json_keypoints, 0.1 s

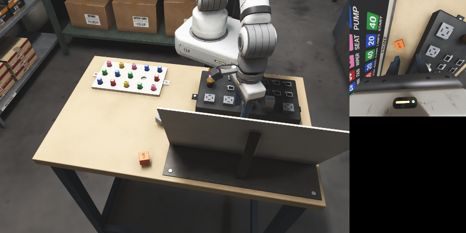R 468 308 103, 0 0 -100, -69 -73 0, 42. Base. Camera 1002 433 679, -54 -36 -76, -53 85 -2
{"arm": {"points": [469.0, 307.7, 223.5, 489.6, 330.7, 103.5, 447.3, 285.9, 103.5]}, "base": [0.0, 0.0, 0.000]}

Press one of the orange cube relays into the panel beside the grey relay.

{"arm": {"points": [492.5, 308.4, 203.2, 510.4, 333.9, 83.3, 475.2, 283.3, 83.1]}}
